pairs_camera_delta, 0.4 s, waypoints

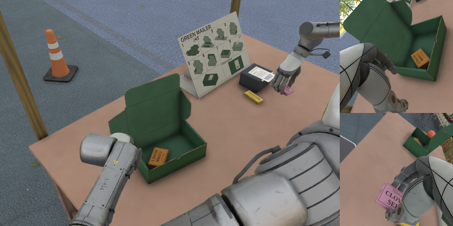R 493 -107 1309, 1 74 68, -82 39 -42, 44, tips 13 19 134, 25 79 136, 7 79 135, -11 79 131. L -142 154 970, -4 67 74, -24 71 -66, 39, tips 12 -13 134, 16 -89 136, 7 -47 80, -11 -44 71. Base. Camera 938, 0 -74 -67

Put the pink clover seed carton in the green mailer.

R: position x=-116 y=+66 z=-74 rotation rx=-0.1 ry=+8.2 rz=+7.9 grip=-14 thumb thumb_x=+0 thumb_y=+11 thumb_z=-2 index index_x=-1 index_y=-6 index_z=-1 middle middle_x=+0 middle_y=-4 middle_z=-1 ring ring_x=+0 ring_y=-1 ring_z=+0 | L: position x=+0 y=+0 z=+0 rotation rx=+0.1 ry=+0.0 rz=+0.0 grip=-1 thumb thumb_x=+0 thumb_y=-1 thumb_z=+0 index index_x=+0 index_y=+0 index_z=+0 middle middle_x=+0 middle_y=+0 middle_z=+0 ring ring_x=+0 ring_y=+0 ring_z=+0 | base forward=+0 left=+0 turn_left=+0.0
